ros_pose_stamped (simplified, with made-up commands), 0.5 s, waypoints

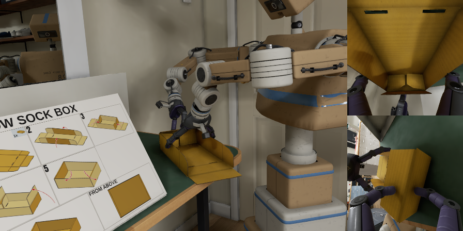R 439 -107 58, 6 76 -65, 27 -64 -72, 36, tips 0 -27 130, 0 26 130. L 425 14 51, 9 -57 -82, 99 16 0, 126, tips 0 86 139, 0 -81 141. Base. Camera 660 1043 379, -17 -96 -21, -98 18 -6
right_pose: {position: {x: 0.4386, y: -0.1074, z: 0.0581}, orientation: {x: -0.900, y: -0.111, z: -0.083, w: 0.412}}
right_gripper: {position: 0.0357}
right_thumb: {thumb_x: 0.0000, thumb_y: -0.0266, thumb_z: 0.1297}
right_index: {index_x: 0.0000, index_y: 0.0257, index_z: 0.1305}
left_pose: {position: {x: 0.4249, y: 0.0136, z: 0.0508}, orientation: {x: 0.618, y: 0.726, z: -0.196, w: 0.229}}
left_gripper: {position: 0.1261}
left_thumb: {thumb_x: 0.0000, thumb_y: 0.0856, thumb_z: 0.1385}
left_index: {index_x: 0.0000, index_y: -0.0808, index_z: 0.1411}
base: {forward: 0.0000, left: 0.0000, turn_left: 0.000}

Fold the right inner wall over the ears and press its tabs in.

right_pose: {position: {x: 0.4391, y: -0.1049, z: 0.0542}, orientation: {x: -0.923, y: -0.100, z: -0.073, w: 0.364}}
right_gripper: {position: 0.0358}
right_thumb: {thumb_x: 0.0000, thumb_y: -0.0271, thumb_z: 0.1304}
right_index: {index_x: 0.0000, index_y: 0.0258, index_z: 0.1304}
left_pose: {position: {x: 0.4252, y: 0.0133, z: 0.0495}, orientation: {x: 0.617, y: 0.726, z: -0.196, w: 0.230}}
left_thumb: {thumb_x: 0.0000, thumb_y: 0.0889, thumb_z: 0.1363}
left_index: {index_x: 0.0000, index_y: -0.0844, index_z: 0.1388}
base: {forward: 0.0000, left: 0.0001, turn_left: 0.000}
